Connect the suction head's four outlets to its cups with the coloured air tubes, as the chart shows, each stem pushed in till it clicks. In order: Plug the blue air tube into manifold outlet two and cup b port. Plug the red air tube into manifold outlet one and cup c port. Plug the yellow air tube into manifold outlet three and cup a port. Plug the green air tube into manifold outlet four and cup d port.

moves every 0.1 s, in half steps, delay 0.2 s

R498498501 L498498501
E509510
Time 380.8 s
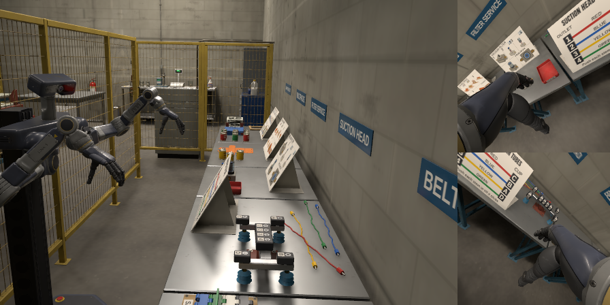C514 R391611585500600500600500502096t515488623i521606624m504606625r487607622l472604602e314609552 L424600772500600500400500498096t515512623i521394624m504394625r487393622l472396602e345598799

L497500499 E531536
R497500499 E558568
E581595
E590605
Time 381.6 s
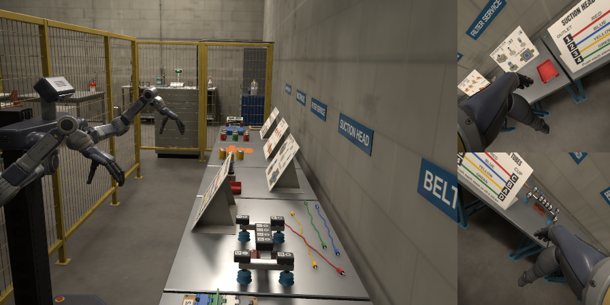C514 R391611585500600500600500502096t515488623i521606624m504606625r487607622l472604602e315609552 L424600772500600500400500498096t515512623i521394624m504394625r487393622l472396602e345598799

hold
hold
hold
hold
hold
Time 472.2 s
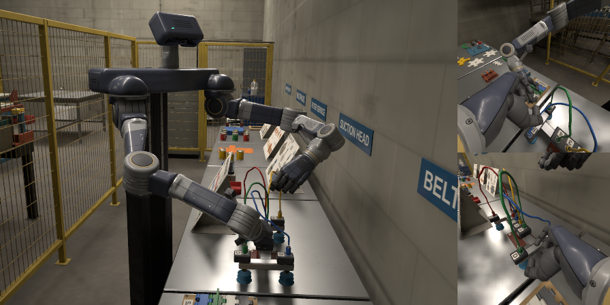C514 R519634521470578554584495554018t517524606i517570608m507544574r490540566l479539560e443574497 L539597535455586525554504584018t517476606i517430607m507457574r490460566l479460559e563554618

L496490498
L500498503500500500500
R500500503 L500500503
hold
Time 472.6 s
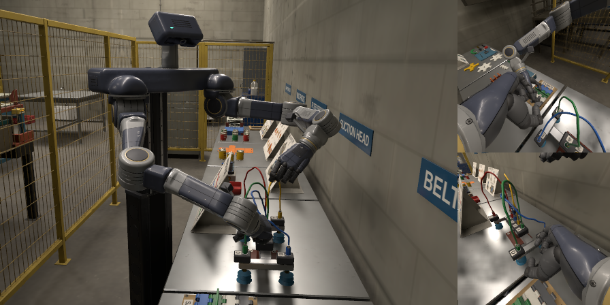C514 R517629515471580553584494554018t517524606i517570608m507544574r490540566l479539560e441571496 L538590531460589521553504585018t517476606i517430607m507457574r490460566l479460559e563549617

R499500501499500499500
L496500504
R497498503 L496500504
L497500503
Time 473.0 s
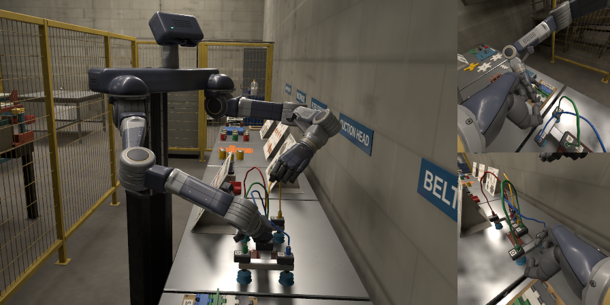C514 R518629515472580552584494554018t517524606i517570608m507544574r490540566l479539560e442571496 L538590530460589521553504584018t517476606i517430607m507457574r490460566l479460559e563549616

hold
hold
hold
hold
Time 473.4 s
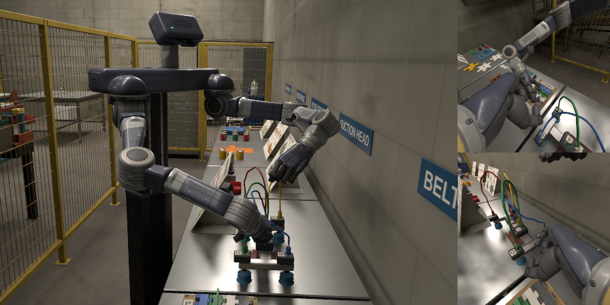C514 R518629515472580552584494554018t517524606i517570608m507544574r490540566l479539560e441572496 L538590531460589521553504585018t517476606i517430607m507457574r490460566l479460559e563550617

hold
hold
hold
hold
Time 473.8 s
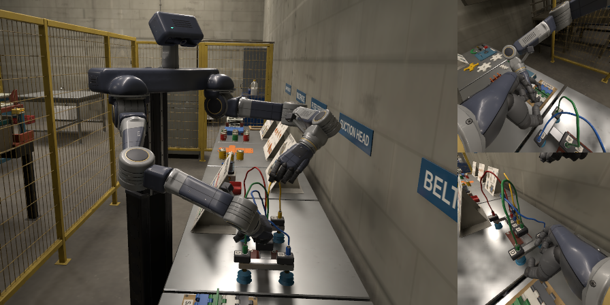C514 R518629515472580552584494554018t517524606i517570608m507544574r490540566l479539560e441572496 L538590531460589521553504585018t517476606i517430607m507457574r490460566l479460559e563550617

hold
hold
hold
hold
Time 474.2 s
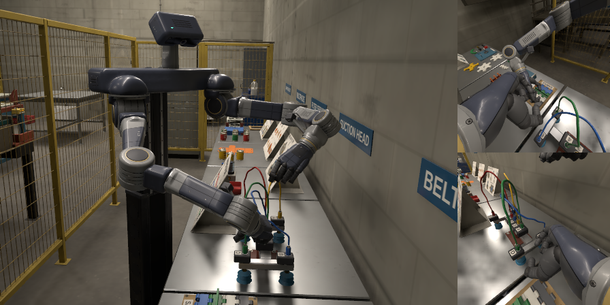C514 R518629515472580552584494554018t517524606i517570608m507544574r490540566l479539560e441571496 L538590531460589521553504584018t517476606i517430607m507457574r490460566l479460559e563550617

done
